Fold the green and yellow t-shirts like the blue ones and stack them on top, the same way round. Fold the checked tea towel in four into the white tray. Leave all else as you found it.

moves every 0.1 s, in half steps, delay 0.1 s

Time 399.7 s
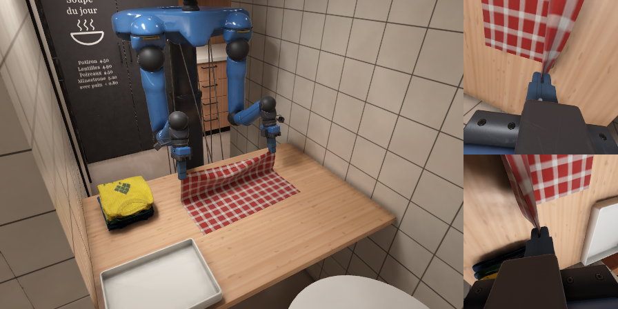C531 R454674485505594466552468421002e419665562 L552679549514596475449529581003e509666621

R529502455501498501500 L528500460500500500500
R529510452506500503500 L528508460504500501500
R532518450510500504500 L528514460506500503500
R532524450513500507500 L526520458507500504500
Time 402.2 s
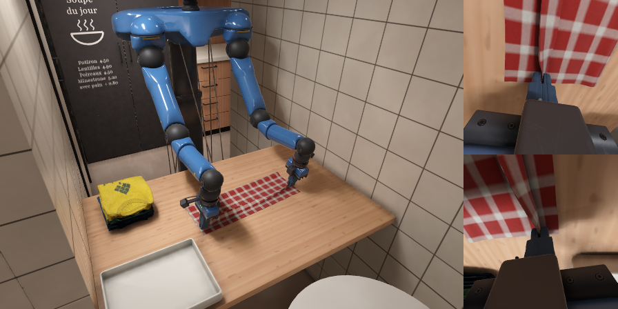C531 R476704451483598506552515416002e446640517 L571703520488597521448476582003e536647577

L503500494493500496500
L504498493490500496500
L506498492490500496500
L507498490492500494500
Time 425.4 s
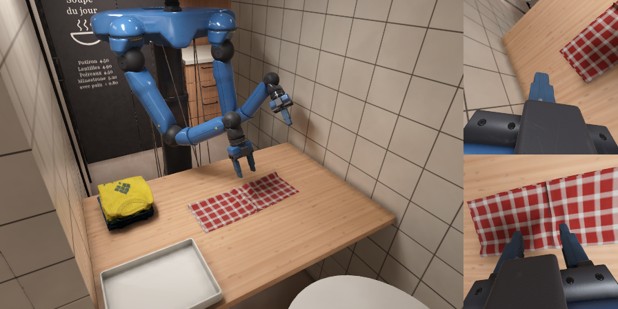C531 R513676498528593477417511445056e431655542 L562642548534567435418555514000e497665606

R507500504500498500500 L508504506499500501500 B500473500
R508500506 B500489500
hold
hold
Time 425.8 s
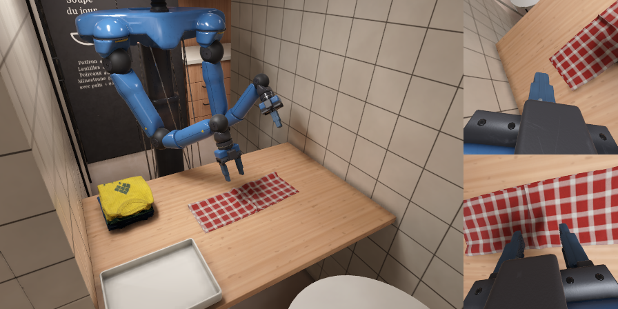C531 R507676495529593477418512445056e424655538 L556642545534567434418555514000e490665603

hold
hold
hold
hold
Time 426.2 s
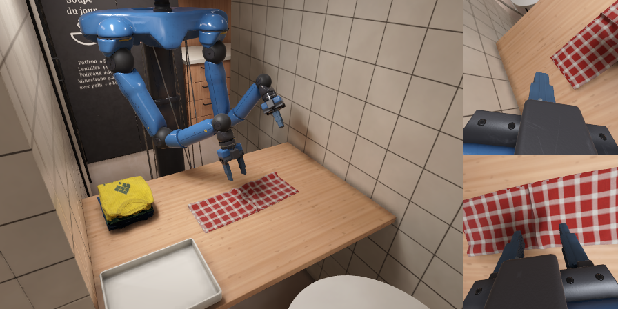C531 R508676496528593477418511445056e425655538 L557643545534567434418555514000e491665603

hold
hold
hold
R496502496 L500506497501498504540
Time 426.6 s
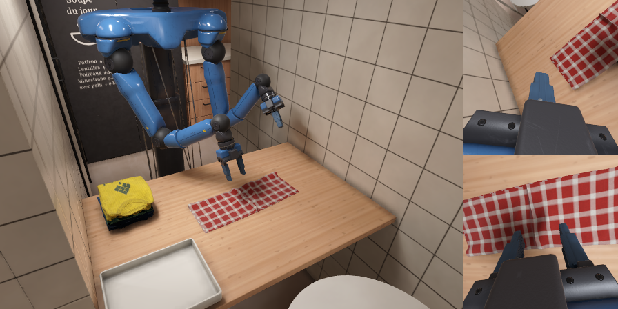C531 R508676495528593477418511445056e424655538 L557643545534567434418555514000e490665603

R489504491500500503500 L502514493501494507540
R483506486501500504500 L502524487504488513540
R478508480501500507500 L503532483505484520540
R475512477503502509500 L506540483505480523540
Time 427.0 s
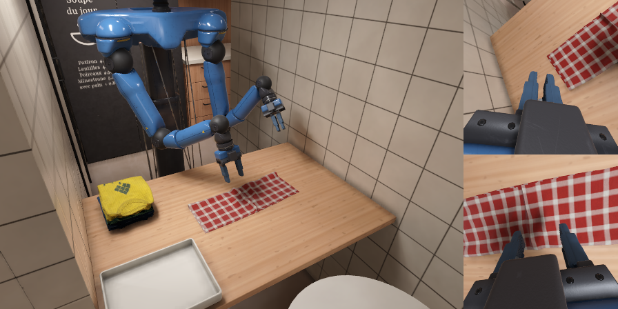C531 R504678492525594478417509445056e424655537 L558648543532572439412546508027e491665602

R475512477503502509500 L507542482505480523529
R475512477503500509500 L507542482505480523500
R474512475503500509500 L506542483505480523500
R472512477503500509500 L505544482508480523500
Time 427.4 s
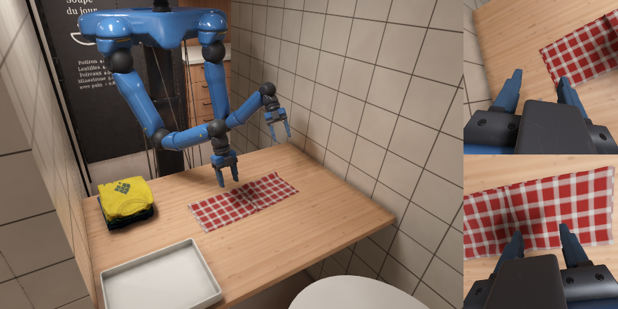C531 R499681487519596480416505445056e423655535 L560658539528580447405530495056e492664600

R474514478503500509500 L505544482508480523500
R475514477501500507500 L506544480507480521500
R476514475503502506500 L506546480508480523500
R475516477504502507500 L506546483509478521500
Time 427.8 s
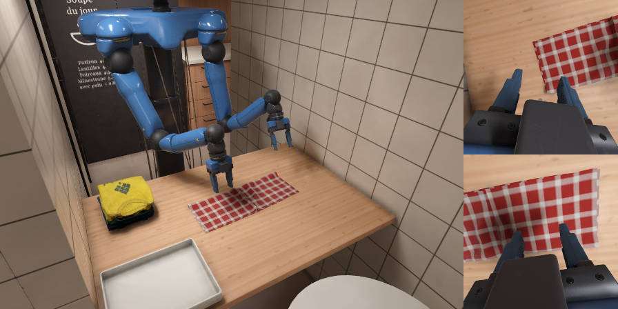C531 R493684482513597482416501446056e421655533 L561668535520587456403513481056e495664597

R476516478505500509500 L506548483511478520500
R479518481505500509500 L503548483510480519500
R481520483506500506500 L503546483511482517500
R483522486507500504500 L503546486515484516500
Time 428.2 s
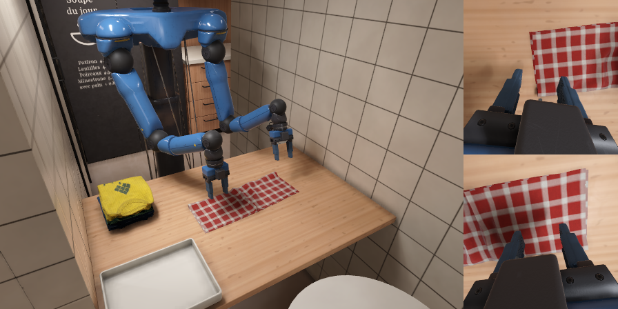C531 R488688478508599486416499446056e421654530 L562679531513593466406501467056e498662593

R486524486508500506500 L502548487517484514500
R488526487510500504500 L502548487518484513500
R488526487510500504500 L502550487520486515500
R489526488508500506500 L502548487520486515500
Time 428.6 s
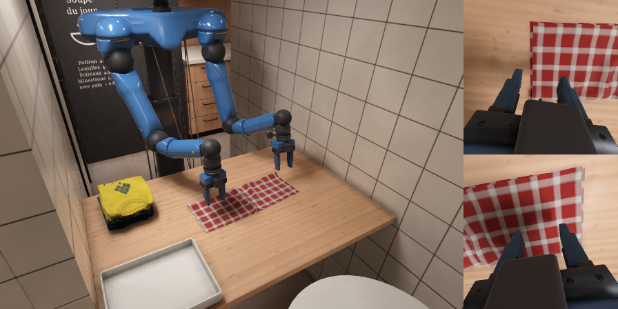C531 R485694474504600493416500446056e421653527 L562690528506598481410496456056e502660588

R490526490508500506500 L500544489520486515500
R492524491507500504500 L499538490518488513500
R493518493506500503500 L502532493515490510500
R494514494504500501500 L500522494510494507500
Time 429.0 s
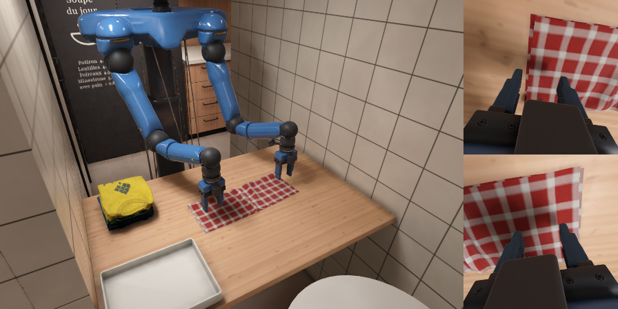C531 R483699472500600499416500446056e422651524 L563699525497600495416495447056e507657581

R497508497504500501500 L499512496504496504500
L500504497501498501500
R500500500 L500502500
hold
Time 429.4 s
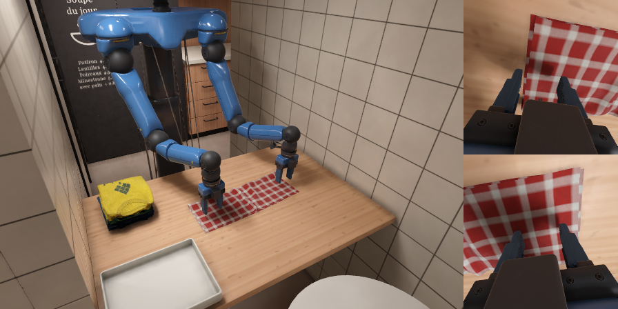C531 R483701472500600501416500446056e423651523 L563701525495600497417494445056e508656580

hold
R500502500 L500502500
R500508500 L500508500
R500514500 L500514500501500499500
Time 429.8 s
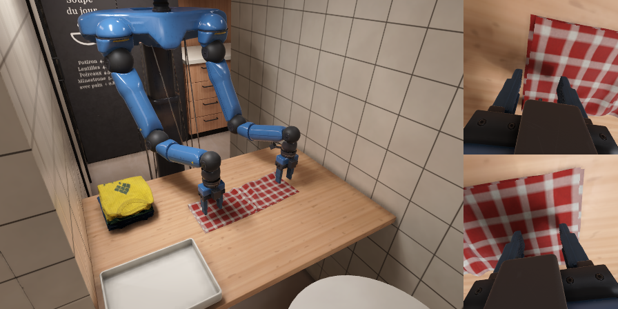C531 R483701472500600501416500446056e423651523 L563702525495600497417494445056e508657580

R500518500 L500520500
R500520500 L500522500
R500520500 L500520500501500499500
R500516500 L500516500
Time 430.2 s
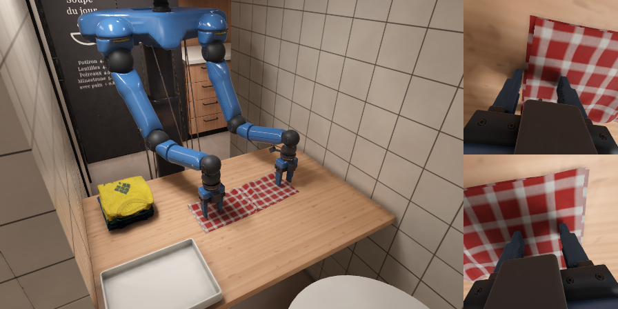C531 R483706472500600501416500446056e423651523 L563706525496600498417496445056e508657580

R500510500 L500510500
hold
R499504499
L501504501500500500500
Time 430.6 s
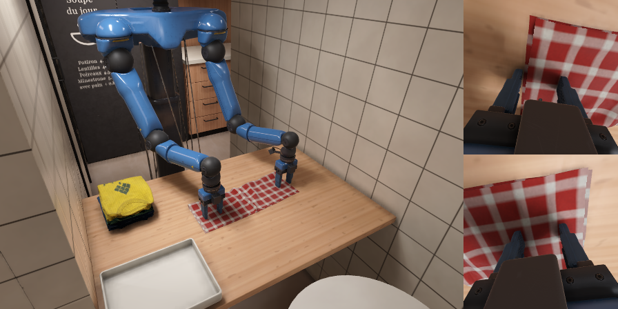C531 R483707472500600500416500446056e423651523 L563707525497600498417496445056e507657580

R496504499 L503504503
R493504496 L507504504
R490504493 L508504506
R490504493 L511504506
R492504494 L511504506
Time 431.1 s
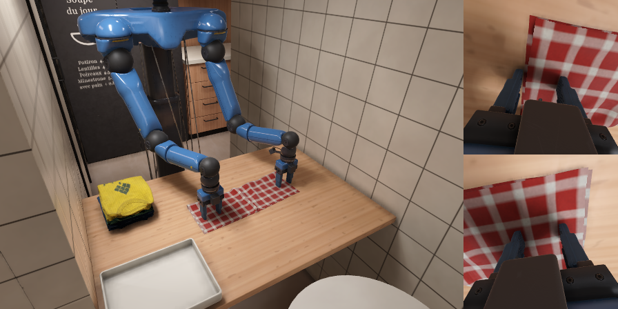C531 R482707471500600500416500446056e422651523 L563707525497600498416496445055e508657581

R493504496 L511504506
hold
L506504503
hold
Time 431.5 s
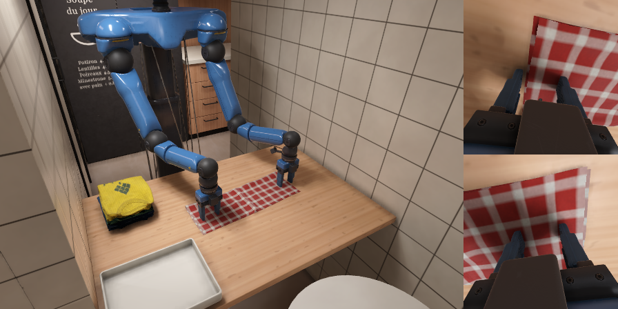C531 R481707470500600500416500446056e421651523 L565707526497600498416496445055e508657581

hold
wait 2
R497504500 L503504500500500500460
R496504499 L501504499499500501460
L499504499500500503460
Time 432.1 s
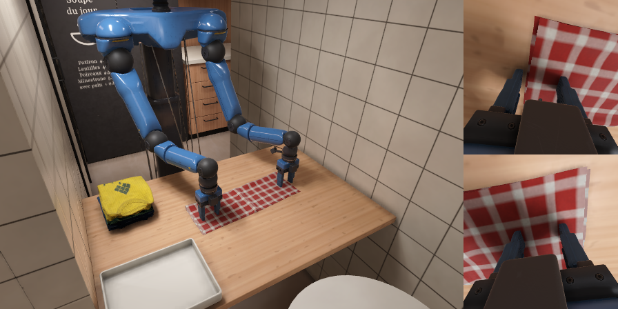C531 R480707470500600500416500446056e421651523 L565707526497600498417496445050e509657581

R496504499 L494504494500500503460
R494504497500500500497 L490504493499500504490
R494504497500500500490 L492504494500500503490
L493504496499500504492
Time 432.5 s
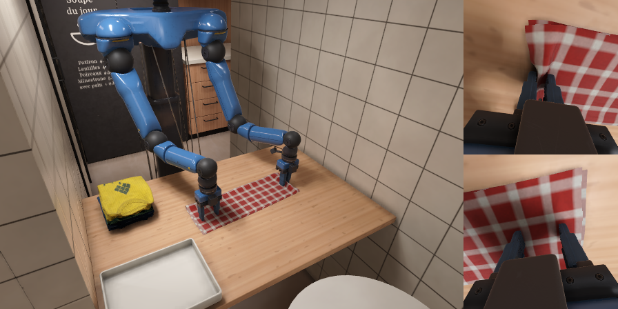C531 R480707469500600500416500446056e421651523 L563707525494600497417494445018e509656580

L492504494499500504491
L493506496499500504490
L493506496499500504490
L493506496499500504492
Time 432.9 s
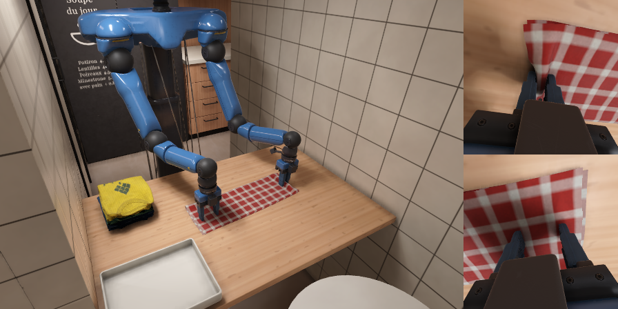C531 R480707469500600500416500446053e421652523 L562707524492600495417490445014e509656580

R499504499500500500503 L496506499500500500493
L499506499500500500492
L499506499500500503491
L499504499500500503492
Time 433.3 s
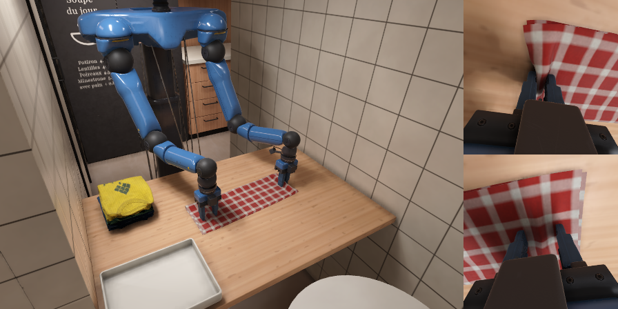C531 R480707469500600500416500446053e421652523 L562707524492600495417491445009e508656580

L496504499501500501495
hold
hold
hold
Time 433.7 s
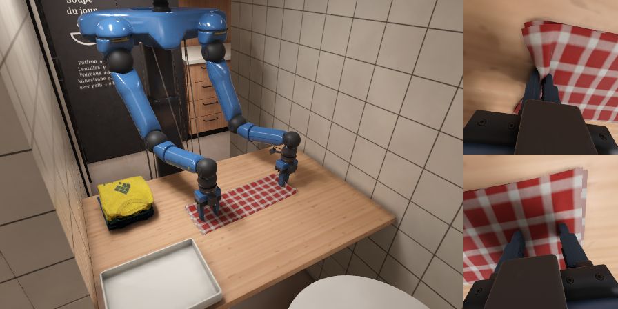C531 R480707469500600500416500446055e421652523 L562707524492600496417491445007e508656580

hold
hold
R499496499 L499498499500500500500
R497486500 L497490500499500499500
R494472500 L496480499499500496500
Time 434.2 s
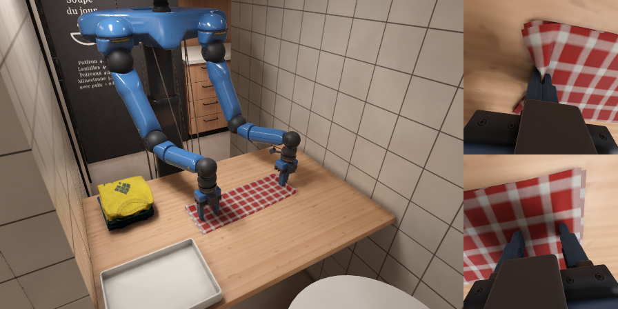C531 R479705469500600500416500446056e420652523 L561706524492600495417491445004e508657581

R492462500 L494470500499500496500
R489458500 L494464500497500494500
R483458497499498499500 L493460498497500491500
R469458488496490496500 L489456494497500491500
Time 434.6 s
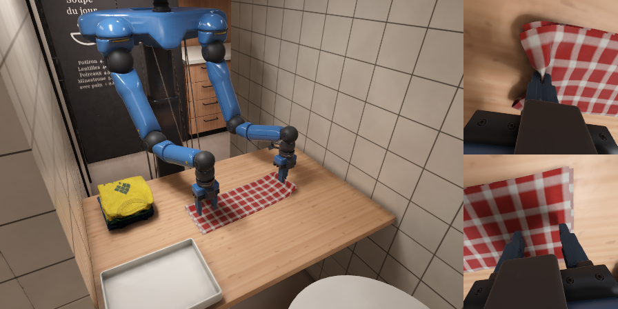C531 R477697469500600499416500445056e419652523 L560699523497600493416494445004e506658581

R454456481490482493500 L485450490496500490500
R441456476486478491500 L480448488495500489500
R435458473485476490500 L480450488495498489500
R435462473485474490500 L479452487495498489500
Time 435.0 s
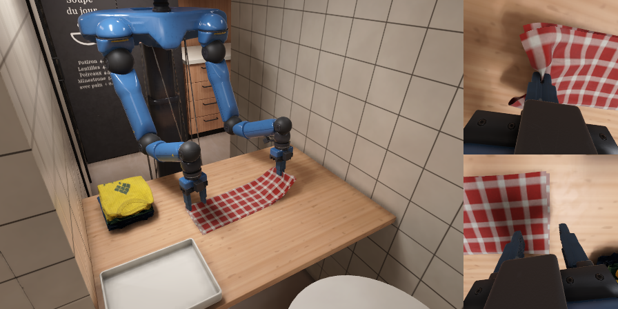C531 R465687464508599491426500432056e411657526 L556688521505599490417499445004e503659582

R437466475485472493500 L478456485493500487500
R440468475485472493500 L476462484492500486500
R440468475486472491500 L475464483492500486500
R441470476487472493500 L471468481493500487500
